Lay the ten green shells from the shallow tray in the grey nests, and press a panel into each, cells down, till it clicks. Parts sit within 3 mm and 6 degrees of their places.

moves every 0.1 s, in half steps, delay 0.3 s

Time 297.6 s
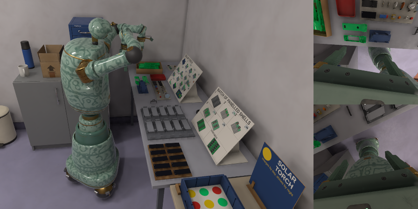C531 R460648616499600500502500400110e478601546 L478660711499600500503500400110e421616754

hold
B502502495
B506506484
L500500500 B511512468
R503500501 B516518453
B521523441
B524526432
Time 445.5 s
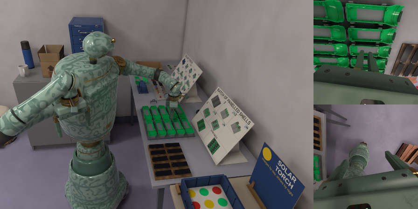C531 R428648434501600500427501432110e373632408 L537703551500600500502500400012e515660622

B521439519
B519443518
B518447516
B516453514
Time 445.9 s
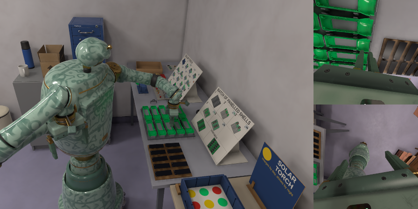C531 R433649406501600500431501427110e380632377 L536704529500600500508500400012e510660598

B514459512
B512465510
B510472509
B507480506
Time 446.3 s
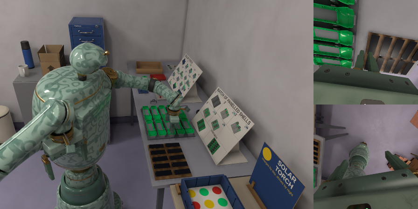C531 R439649385501600501435501424110e387632352 L535704513500600500512500401012e506660580

B504487504
B502494502
hold
hold
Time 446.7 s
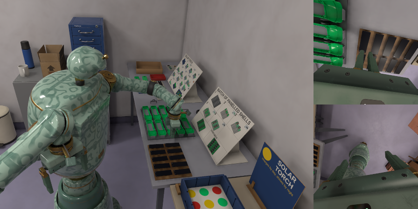C531 R442649374501600501436501423110e391632339 L535704504500600500515500401012e504660570

hold
hold
L499508503500500500527
L500518506
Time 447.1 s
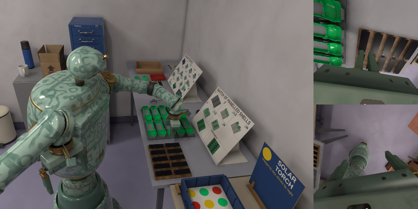C531 R442649374501600500436501423110e392632337 L535704504500600500515500401012e504660568

L503530512
L504538514
L503536512
L502526510
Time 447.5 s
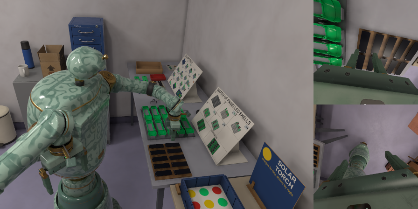C531 R442649374501600500436501423110e392632337 L535706505500600500515500401039e503661569

L502516506
hold
hold
hold
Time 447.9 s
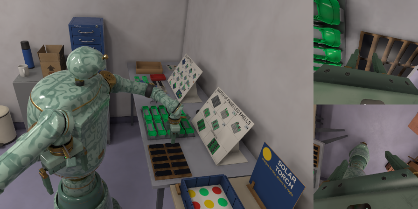C531 R442649374501600500436501423110e392632337 L536713507500600500515500401039e501665570

L503514501
L505528502502498499500
L505534502
L504532500
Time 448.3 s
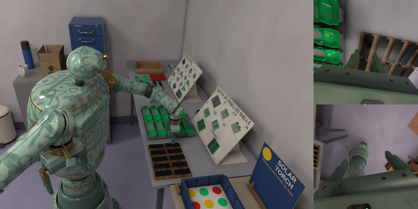C531 R442649374501600500436501423110e392632337 L536714507500600500515500401039e501665570

L503528501
L501520502
L498512501
L500506500
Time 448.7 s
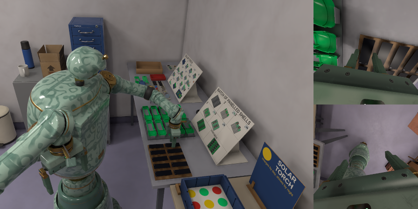C531 R442649374501600500436501423110e392632337 L538721507500600501516501401039e500669569

hold
hold
hold
L498498501500500500487
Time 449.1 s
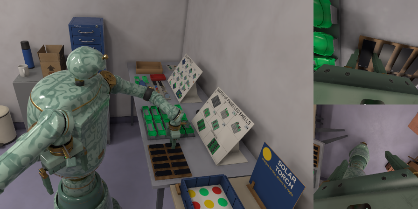C531 R442649374501600500436501423110e392632337 L538723507500600501516501401039e499670568

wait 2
L500500500
L500496500500500500494
L500492500
L500480500
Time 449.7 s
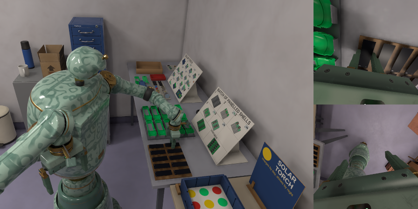C531 R442649374501600500436501423110e392632337 L538723507500600501516500401031e499670568

L500466500
L500450506500504500500e504480509
L501436519500510500500
L508438549500522500500
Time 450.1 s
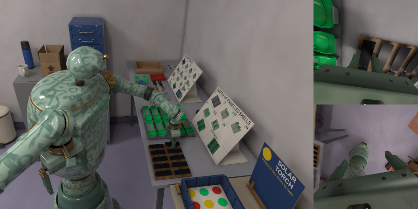C531 R442649374501600500436501423110e392632337 L538720507500600500516500401031e500669569

L514458590500542500500
L519480618501554502500
L521494626501558502500
L521500626501560502500e449492554
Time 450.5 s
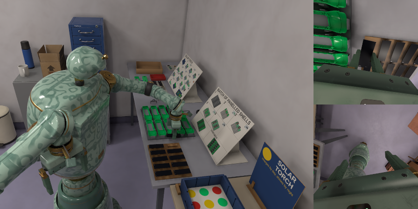C531 R442649374501600500436501423110e392632337 L539709514501600500504500400031e500663573

L521500626502560499500
L521500628502560499500
L521498628502560499500
L521498626502562499500
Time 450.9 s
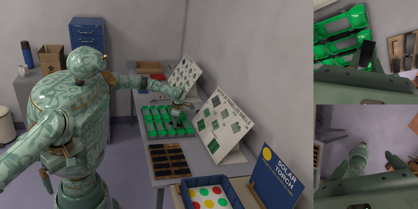C531 R442649374501600500436501423110e391632337 L544707540500600499462499407031e490660586

L521500626502562499500
L521500626502560499500
L521500626502560499500
L518502614502556499500
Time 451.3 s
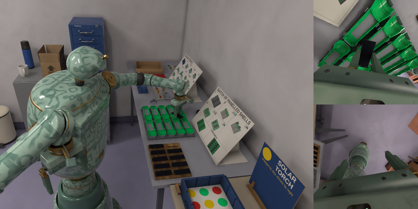C531 R442648374501600500436501423110e392632337 L549707566500600499427500432031e482656593

L514506596502546499500
L512510569502534499500
L508514544502522499500
L505514522502512499500
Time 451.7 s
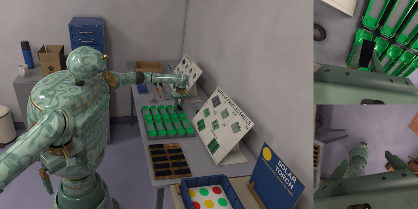C531 R442648374501600500436501423110e392632337 L553708591500600499406500467031e480655595

L503510507
L501504502500502500500
hold
hold
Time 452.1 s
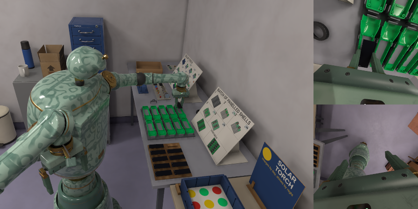C531 R442649374501600500436501423110e392632337 L554710600500600500402500480031e482657593

hold
L505512496
L508524494
L508524494502502499500
L504518498502502499500
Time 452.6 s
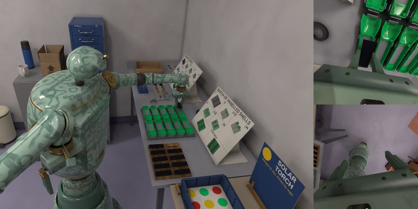C531 R442649374501600500436501423110e392632337 L555711600500600500402500481031e482657593

L500510500
L498506501
hold
hold
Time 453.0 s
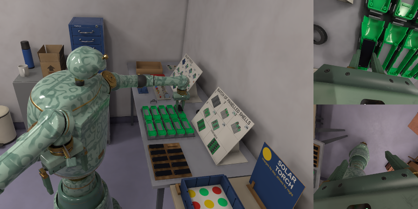C531 R442649374501600500436501423110e392632337 L556715599500600500402500482031e484659591

L500498500
hold
L500498500500500500510
L500496500500500500506
hold
L500496500
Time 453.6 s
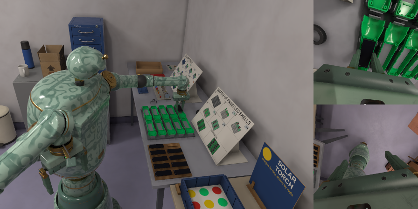C531 R442649374501600500436501423110e392632337 L556716599500600500402500482031e484660591

hold
hold
hold
hold
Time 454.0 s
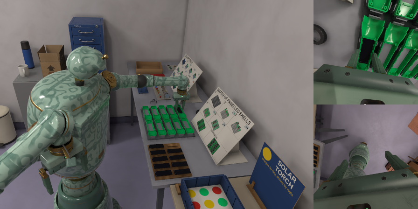C531 R442649374501600500436501423110e392632337 L556715599500600500402500482037e484659591

hold
L498500501500498500463
L498502501
L498508501
L498516501
L498520501
L500520500
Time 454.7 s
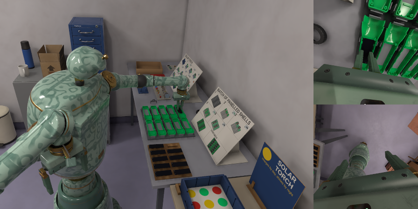C531 R442649374501600500436501423110e392632337 L556715599500600500402500481001e484659591

L500518500
L500522500
L500522500499500503500
L500516500
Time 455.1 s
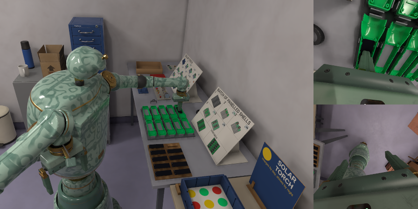C531 R442649374501600500436501423110e392632337 L556718599501600500402501481000e484661590

L500490500
L500466500
L499462503
hold
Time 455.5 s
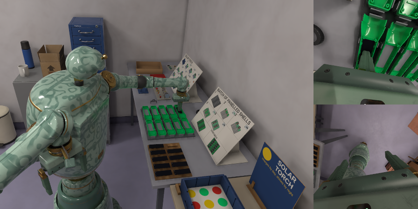C531 R441649374501600500436501423110e391632337 L556718599500600500402500481000e484661590

hold
L500500500
L500498500500500500540
L499488498
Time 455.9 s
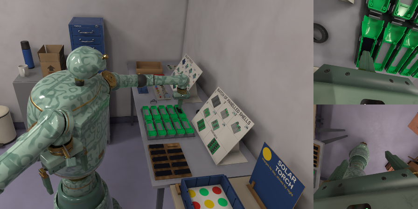C531 R442649374501600500436501423110e392632337 L556713599500600500402500481000e484659591

L498478496500498500500
L492476482500490500500
L484478461500482500500
L471486436500472500500
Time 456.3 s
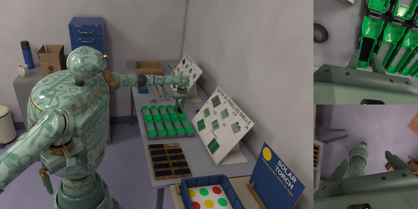C531 R442649374501600500436501423110e392632337 L556713599500600500402500481040e484658591

L463492418500462500500
L458498400498454501500
L453500388498450501500
L450500380498446501500
